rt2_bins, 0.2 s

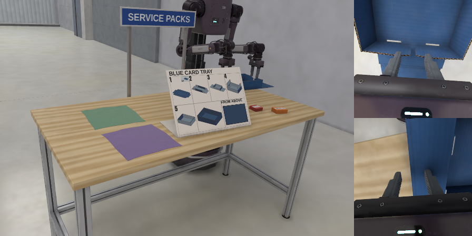R 366 -93 93, 0 1 -100, 9 100 1, 46. L 397 190 77, 0 0 -100, -100 10 0, 46. Base. Camera 1780 -1538 533, -75 55 -37, 57 82 7

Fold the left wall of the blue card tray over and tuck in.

0 128 131 128 128 128 128 149 128 127 129 128 128 128 147 128 128 128
